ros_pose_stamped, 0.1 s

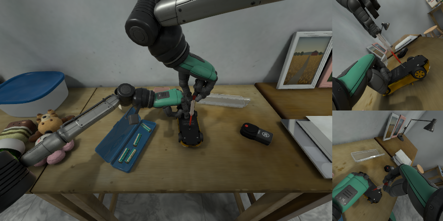R 548 -36 179, 3 -2 -100, 36 -93 3, 3, tips 15 38 124, 24 55 126, 7 56 124, -10 43 56, -22 42 51. L 604 -30 54, 11 -58 -81, -12 80 -59, 0, tips 21 -44 80, 18 -42 122, 6 -44 75, -10 -40 66, -22 -38 60. Base. Head 5 25. Camera 222 7 417, 74 7 -67, 8 -100 -2
right_pose: {position: {x: 0.5479, y: -0.0364, z: 0.1790}, orientation: {x: 0.983, y: 0.182, z: 0.013, w: 0.013}}
right_gripper: {position: 0.0028}
right_thumb: {thumb_x: 0.0150, thumb_y: 0.0378, thumb_z: 0.1243}
right_index: {index_x: 0.0236, index_y: 0.0554, index_z: 0.1255}
right_middle: {middle_x: 0.0066, middle_y: 0.0557, middle_z: 0.1244}
right_ring: {ring_x: -0.0101, ring_y: 0.0430, ring_z: 0.0558}
right_little: {little_x: -0.0219, little_y: 0.0417, little_z: 0.0509}
left_pose: {position: {x: 0.6041, y: -0.0296, z: 0.0536}, orientation: {x: -0.074, y: 0.947, z: -0.310, w: 0.033}}
left_gripper: {position: 0.0000}
left_thumb: {thumb_x: 0.0212, thumb_y: -0.0442, thumb_z: 0.0804}
left_index: {index_x: 0.0183, index_y: -0.0416, index_z: 0.1218}
left_middle: {middle_x: 0.0058, middle_y: -0.0438, middle_z: 0.0746}
left_ring: {ring_x: -0.0102, ring_y: -0.0401, ring_z: 0.0662}
left_little: {little_x: -0.0223, little_y: -0.0385, little_z: 0.0597}
base: {forward: 0.0000, left: 0.0000, turn_left: 0.000}
head: {pan: 0.081, tilt: 0.429}

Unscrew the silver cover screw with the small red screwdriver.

right_pose: {position: {x: 0.5422, y: -0.0277, z: 0.1767}, orientation: {x: 0.981, y: 0.186, z: 0.031, w: 0.045}}
right_gripper: {position: 0.0000}
right_thumb: {thumb_x: 0.0170, thumb_y: 0.0485, thumb_z: 0.1210}
right_index: {index_x: 0.0221, index_y: 0.0483, index_z: 0.1236}
right_middle: {middle_x: 0.0064, middle_y: 0.0517, middle_z: 0.1225}
right_ring: {ring_x: -0.0102, ring_y: 0.0433, ring_z: 0.0557}
right_little: {little_x: -0.0215, little_y: 0.0417, little_z: 0.0509}
left_pose: {position: {x: 0.6047, y: -0.0299, z: 0.0482}, orientation: {x: -0.074, y: 0.948, z: -0.308, w: 0.032}}
left_thumb: {thumb_x: 0.0216, thumb_y: -0.0442, thumb_z: 0.0806}
left_index: {index_x: 0.0164, index_y: -0.0421, index_z: 0.1218}
left_middle: {middle_x: 0.0058, middle_y: -0.0437, middle_z: 0.0745}
left_ring: {ring_x: -0.0101, ring_y: -0.0399, ring_z: 0.0667}
left_little: {little_x: -0.0223, little_y: -0.0385, little_z: 0.0596}
head: {pan: 0.078, tilt: 0.429}
